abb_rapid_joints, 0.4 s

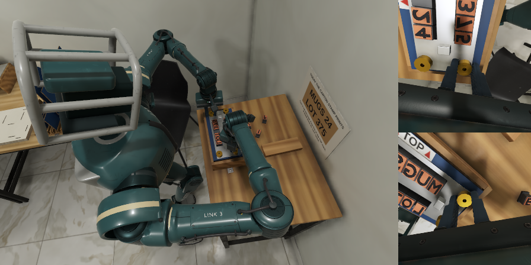R joints 92 14 -99 105 -91 81 44, 372 10 88, 1 0 -100, 73 -68 0, 23. L joints 81 64 -89 133 83 -87 -33, 325 224 88, -1 -1 -100, -98 20 1, 23. Torso joints 380. Base. Camera 246 -364 856, 0 55 -84, 97 -22 -14
T_ROB_R: MoveAbsJ [92.1,14.3,-99.4,105.2,-90.7,80.7,43.6], vmax, fine, tool0;
T_ROB_R: g_MoveTo 23.5;
T_ROB_L: MoveAbsJ [80.8,64.2,-89.0,133.1,82.9,-87.2,-32.7], vmax, fine, tool0;
T_ROB_L: g_MoveTo 23.4;
Set_torso [380.4];
Set_base [0.0,0.0,0.0];

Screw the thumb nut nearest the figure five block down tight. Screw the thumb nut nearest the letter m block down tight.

T_ROB_R: MoveAbsJ [92.8,14.3,-99.5,105.0,-89.7,80.3,96.2], vmax, fine, tool0;
T_ROB_R: g_MoveTo 15.4;
T_ROB_L: MoveAbsJ [83.4,64.6,-90.9,133.1,83.7,-87.1,-85.5], vmax, fine, tool0;
T_ROB_L: g_MoveTo 15.4;
Set_torso [377.6];
Set_base [0.1,0.0,0.0];
